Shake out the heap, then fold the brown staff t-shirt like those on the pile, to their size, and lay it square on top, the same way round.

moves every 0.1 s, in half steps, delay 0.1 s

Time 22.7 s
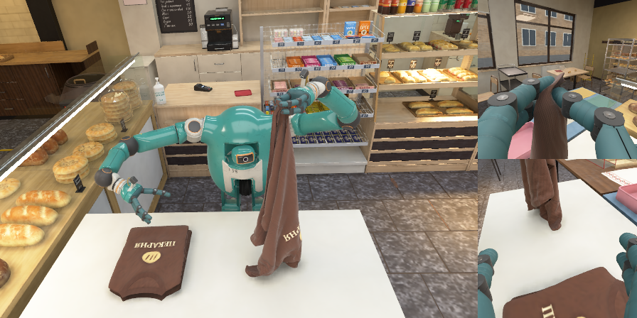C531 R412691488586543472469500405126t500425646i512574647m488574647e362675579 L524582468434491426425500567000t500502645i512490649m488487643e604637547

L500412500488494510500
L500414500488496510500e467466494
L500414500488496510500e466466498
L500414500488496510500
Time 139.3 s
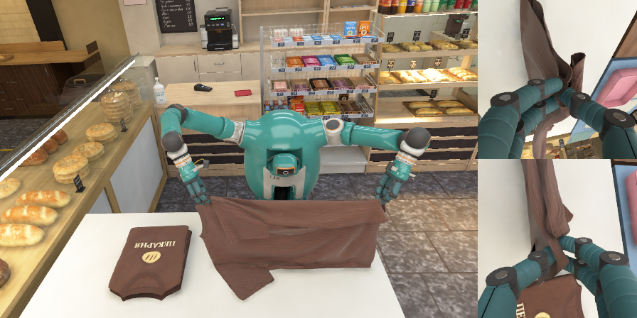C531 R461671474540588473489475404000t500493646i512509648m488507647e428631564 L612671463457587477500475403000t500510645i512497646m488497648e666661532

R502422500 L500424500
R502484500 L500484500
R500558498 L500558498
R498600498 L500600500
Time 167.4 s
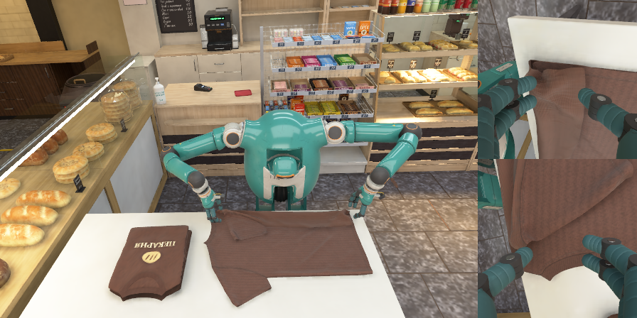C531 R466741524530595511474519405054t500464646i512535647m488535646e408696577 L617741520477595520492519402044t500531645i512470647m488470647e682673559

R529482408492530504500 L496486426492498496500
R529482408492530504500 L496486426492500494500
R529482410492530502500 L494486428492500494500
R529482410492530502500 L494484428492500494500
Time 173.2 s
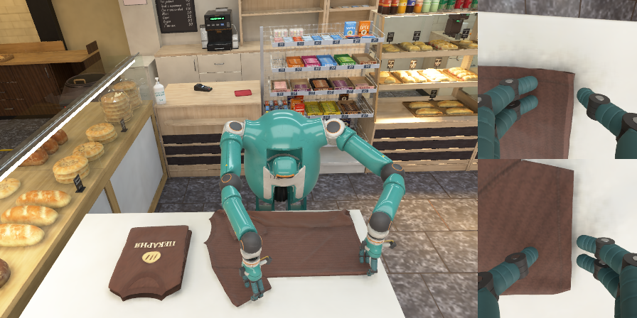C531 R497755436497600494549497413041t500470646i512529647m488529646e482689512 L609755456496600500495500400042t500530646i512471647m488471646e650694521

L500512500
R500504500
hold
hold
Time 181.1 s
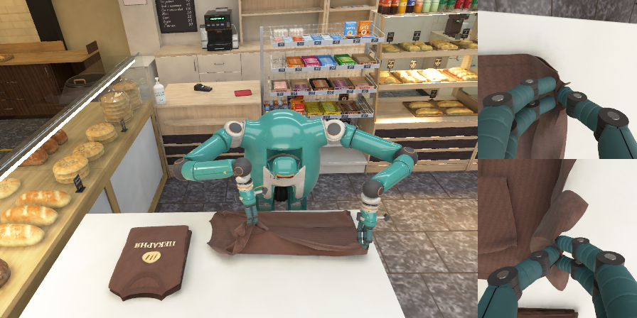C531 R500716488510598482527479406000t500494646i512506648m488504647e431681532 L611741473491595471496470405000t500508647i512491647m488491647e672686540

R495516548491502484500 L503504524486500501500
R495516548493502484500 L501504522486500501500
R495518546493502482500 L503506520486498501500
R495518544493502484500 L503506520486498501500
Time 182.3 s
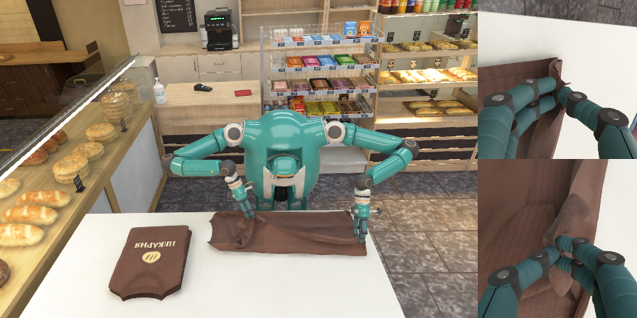C531 R500734516535590474512468406000t500494646i512507648m488504647e412691561 L612746484490585448497447415000t500508647i512491647m488492647e680685555

hold
hold
hold
hold
hold
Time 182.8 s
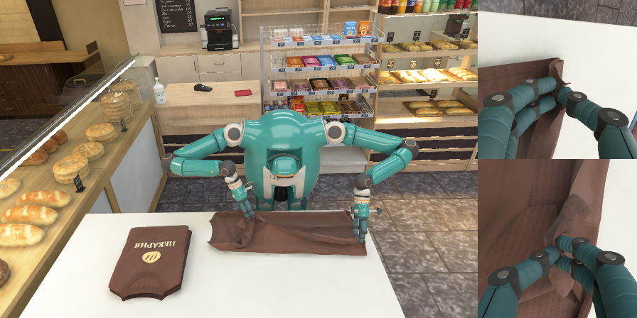C531 R500734515536590475512469406000t500494646i512507648m488504647e412691561 L612746484490585448497447415000t500508647i512491647m488492647e680685555

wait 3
R499506488494502500500 L500500494492500500500
R499510478488506503500 L499502490486500501500
R501510474486506503500 L499502488484500501500
R500510472486506503500 L499500488484500501500
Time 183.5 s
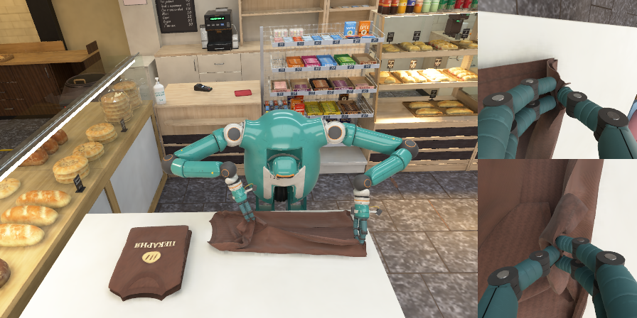C531 R500735511534588468510462408000t500494646i512507648m488504647e413693561 L612746482490580441497440420000t500508647i512491647m488492647e680687557

R500512472486506503500 L497502488484500501500e500508504
R501512476486506503500 L497502488486500501500e500510504
R500516492 L500504496488498501500e503514510
R501522510500504500500 L500508504488498501500
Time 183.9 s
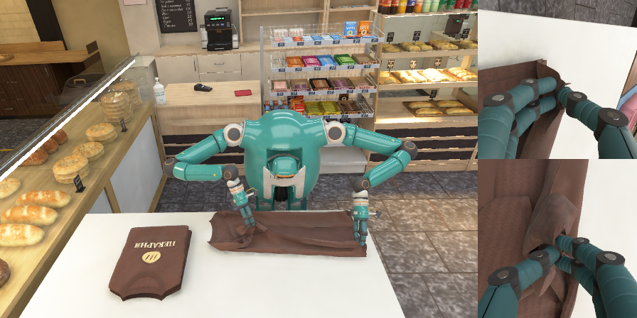C531 R500737507531586459507455411000t500494646i512507648m488504647e414696560 L611746480490574434498433426000t500508647i512491647m488492647e680689557

R501524518 L500510508490500501500
R503524518504502498500e503528514 L500508506490500501500
R503524516506502498500e515564523 L500508506490500501500
R501524516e528592532 L500510508492500500500
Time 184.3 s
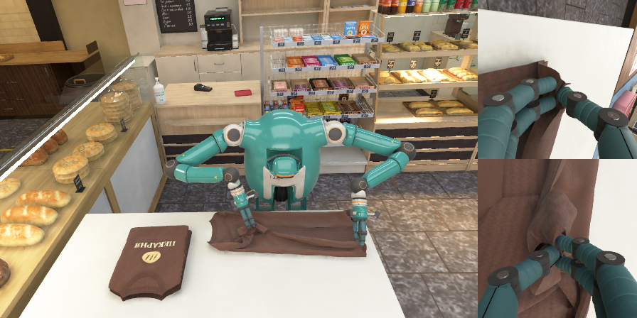C531 R500743510531587461505458410000t500494646i512507648m488504647e415705564 L612749481490568428499427432000t500508647i512491647m488492647e681693561

R501514510502502500500e521566525
R500506504e511526509
hold
hold
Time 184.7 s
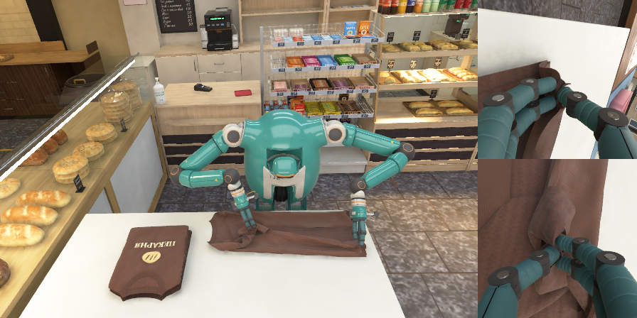C531 R500745512531587461504458409000t500494646i512507648m488504647e418713567 L612749482490567426499426433000t500508647i512491647m488492647e681694562

hold
hold
L500500500
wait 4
R499474480502496506500 L500496492510500499500
R498448460507490510500 L499490482520500499500
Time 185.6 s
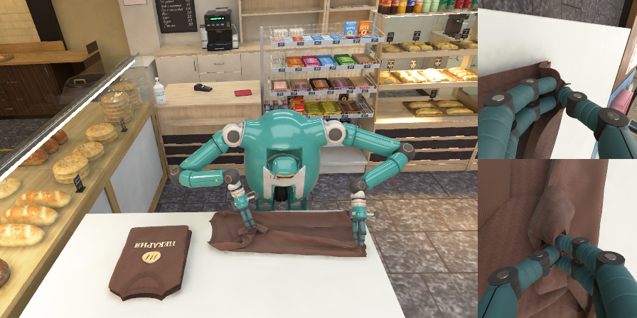C531 R500745512531587462505459409000t500494646i512507648m488504647e419712564 L612749482490568427499427432000t500508647i512491647m488492647e680693561

R497436450509488512500 L501488478524500499500
R497438452509488514500 L501488480526500499500
R499438454509488514500 L501486480524500499500
R499440452509488512500 L499488480524502499500
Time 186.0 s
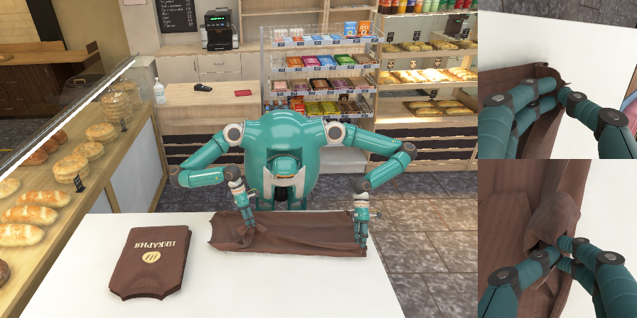C531 R499731501525592470517465408000t500494646i512507648m488504647e423702548 L612747477490580440498440420000t500508647i512491647m488492647e678688553

R497454440509490512500 L499494478524502501500
R496472426509490512500 L499496476522500501500
R497482420509490512500 L499500476522500499500
R497482420509490512500 L499500474522500499500
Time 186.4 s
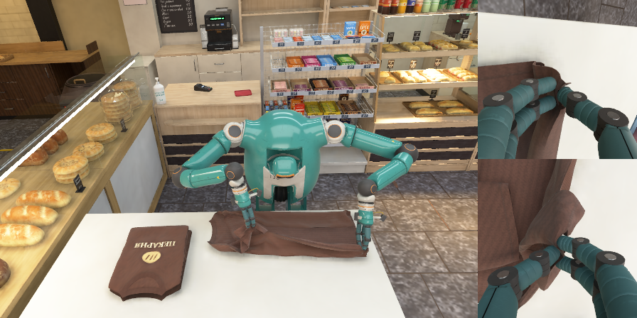C531 R499723487519596478527473407000t500494646i512507648m488504647e431695536 L611745473490589455497454411000t500507647i512491647m488492647e675688546

R495480420509490512500 L499500474522500499500
R495484420507490510500 L499500476520500499500
R496504428502492508500 L499504478516500499500
R496526438500494506500 L499506480512500499500
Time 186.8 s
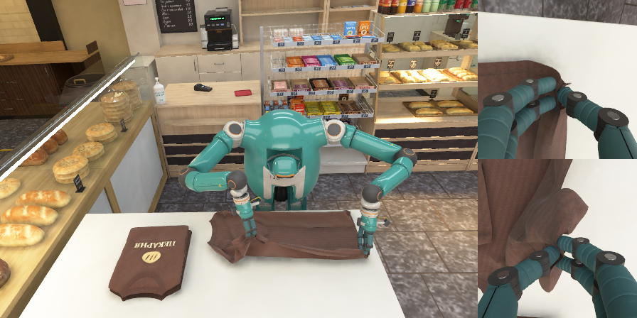C531 R498719470513598485535482408000t500494646i512507648m488504647e441689526 L611746468491595469496469405000t500507647i512490647m488492647e669689538

R495536444498496504500 L499508480510500499500
R495536444498496504500 L499508480508500498500
R497534442498496504500 L499510480508500500500
R497534448498496504500 L499508482508500500500
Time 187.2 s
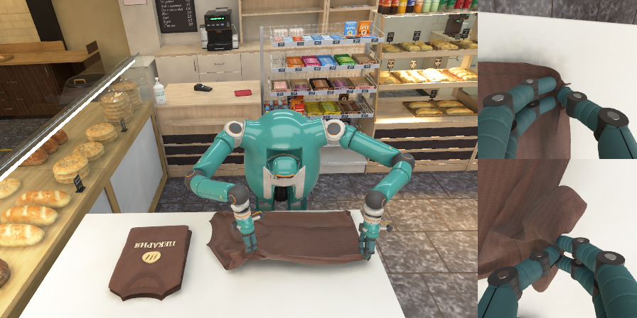C531 R497727458510599486539483410000t500494646i512506648m488504647e448690522 L610747464492597476496476403000t500507647i512490647m488492647e665690533

R498522468 L499506490
L500502496
hold
hold
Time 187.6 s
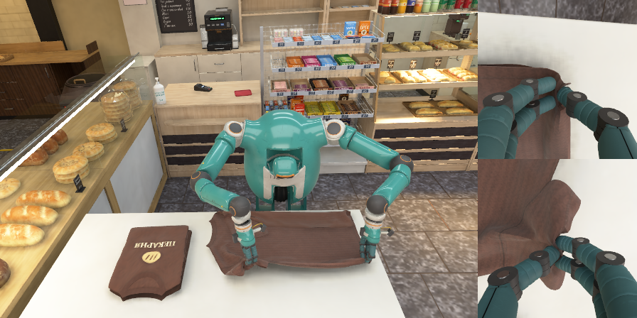C531 R497731452509599486541483410000t500494646i512506648m488504647e451690520 L610748462492597479496479402000t500507647i512490647m488492647e664691532

hold
hold
hold
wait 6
R499490518494502498500 L500496508494500500500
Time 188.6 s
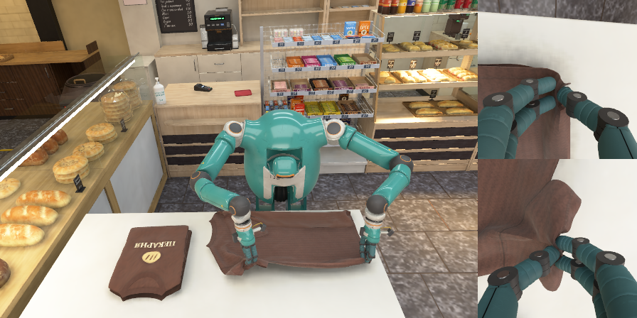C531 R497731452509599486541483410000t500494646i512506648m488504647e451690520 L610748462492597479496479402000t500507646i512490647m488492647e664691532

R500482538488506497500 L501492516488500501500
R499478550486508497500 L503490520486500501500
R497478550486506497500 L503490520484500501500
R497478546486506495500 L503492518484500501500e524486527
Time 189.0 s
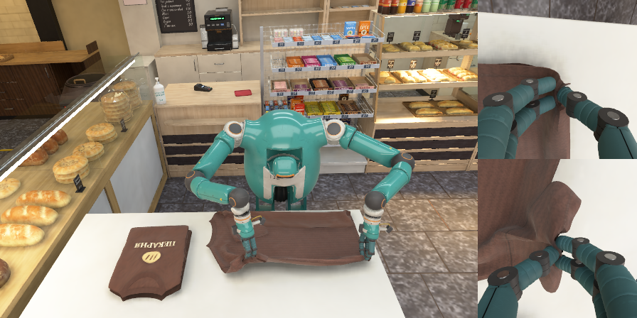C531 R496727460510597476537474411000t500494646i512506648m488504647e441692527 L611747465491595471496470405000t500507647i512490647m488492647e669690537

R499482548486506495500 L501492518484500501500
R499488556488508493500 L501494520482500501500
R502494564487508491500 L501496524480500501500
R502498570487508489500 L501498526478498501500
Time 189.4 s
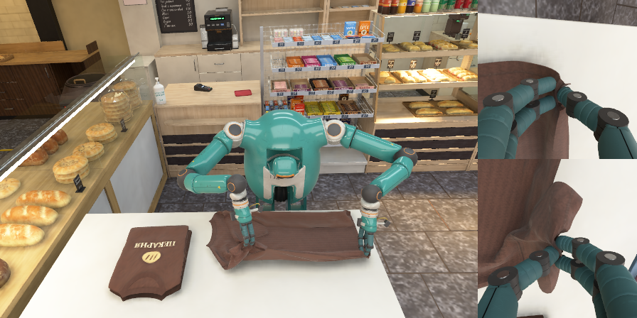C531 R496723471513593465530463412000t500494646i512506648m488504647e432695535 L611745469491590458496458409000t500507647i512491647m488492647e674687544

R500500570489508487500 L499498526476498501500
R502508568491506486500 L499502526476500501500
R504516566495506488500 L502504528478500501500
R504522564497506488500 L502506528478500501500
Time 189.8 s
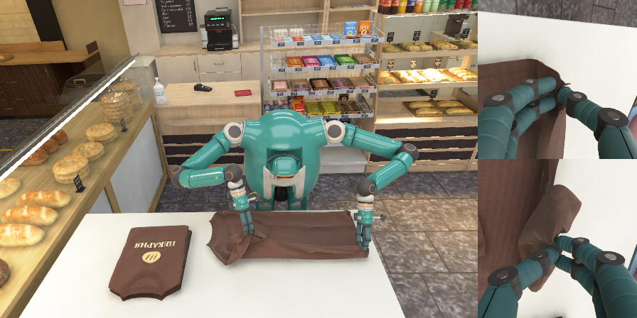C531 R497724486520588457522454414000t500494646i512506648m488504647e424700546 L611745474490582443498443418000t500507647i512491647m488492647e678688552

R502522562499506488500 L502508528478500501500
R503530558503506486500 L499510526480500501500
R503536550507506488500 L501510522484500501500
R505538546511504487500 L501510520486500501500
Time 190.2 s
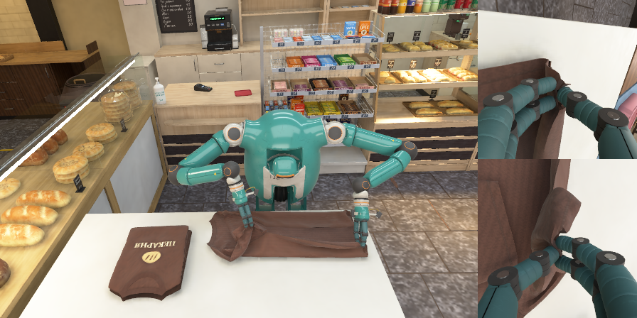C531 R498730499526586457513452413000t500494646i512506648m488504647e419704557 L611747480490572431498431428000t500508647i512491647m488492647e680690559

R504536542511504487500 L501510518486500501500
R502522528508502492500 L499506512i500522489
R501508510 L500502504
hold
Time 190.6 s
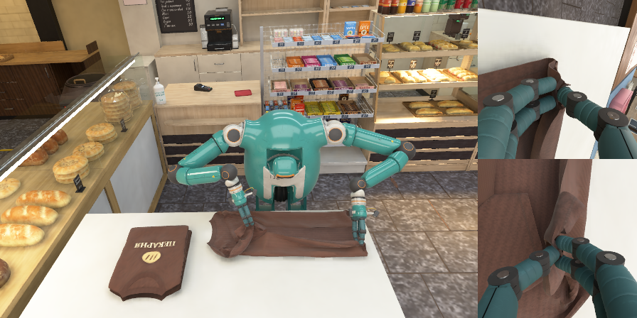C531 R498736507531587461508457410000t500494646i512507648m488504647e417707563 L612748483489566426499426433000t500507647i512491646m488492647e681692563

hold
hold
hold
hold
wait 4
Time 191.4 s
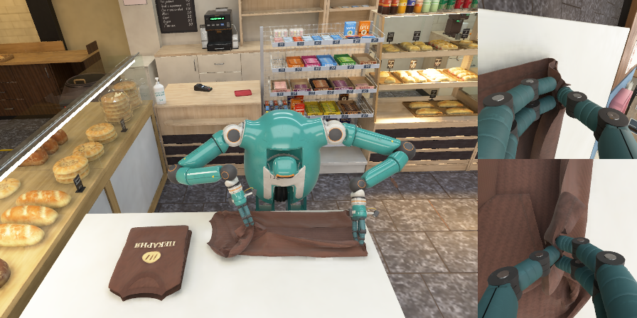C531 R498736507531587462508457410000t500494646i512507648m488504647e417707562 L612748483489567426499426433000t500507647i512491646m488492647e681692563

hold
R501518512504502500500 L494504504498500500500e499538520
R499534524508504500500 L497506510496500500500e491582549
R500542530510504497500 L497508514494500500500e480612569
R500540530510502497500e493508522 L505506516494498500500e466616578
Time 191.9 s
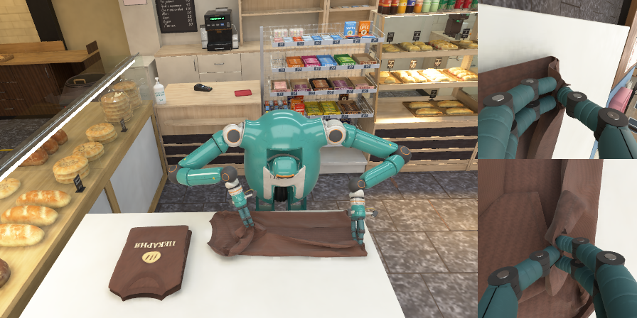C531 R498742511531588465506462408000t500494646i512507648m488504647e417709566 L611749484488565425499424435000t500507647i512491646m488492647e679707571

R499538526510500499500 L509508514e466590564
R499532522510498499500 L506506508e472556544
R501532520510498499500 L502508506e476542529
R501530518510500499500 L500508508e476538527
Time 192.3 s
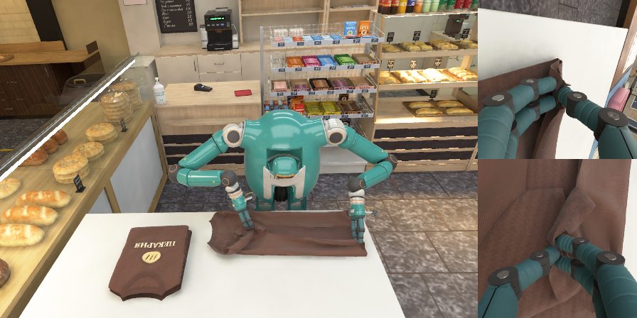C531 R498749516532590472506468405000t500494646i512507648m488504647e416711569 L612750486489564424499423436000t500507647i512491646m488492647e673721582

R501520512506500500500 Le485524517
hold
L500502500
hold
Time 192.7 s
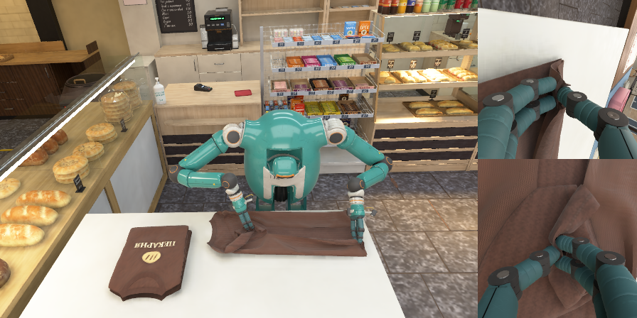C531 R499752518532591474506471405000t500494646i512507648m488504647e416712570 L612751487489564424500423436000t500507647i512491646m488492647e671724584

hold
R500500500
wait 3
Rt500526483i500478487m500482489 L500498500t500473483i500520490m500520489
Rt500509493i500493494m500497496 L500496500t500488492i500508496m500508495
Rt500489498i500510497m500513499 L500496500t500506498i500495499m500494499
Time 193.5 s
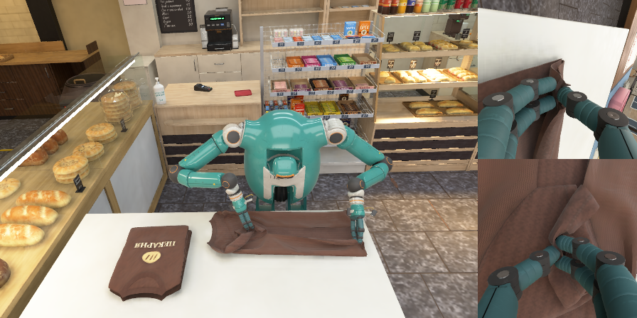C531 R499752518532591474506471405000t500494646i512507648m488504646e416712570 L612751487489564424500423436000t500508647i512491646m488491647e671724584

Rt500481500i500516499m500519501 L500496500t500512499i500490500m500490500
Rt500480501i500517500m500519501 Lt500514500i500489501m500489501
Rt500488501i500510501m500511501 Lt500509501i500493501
Rt500497500m500503500 Lt500503500m500497500
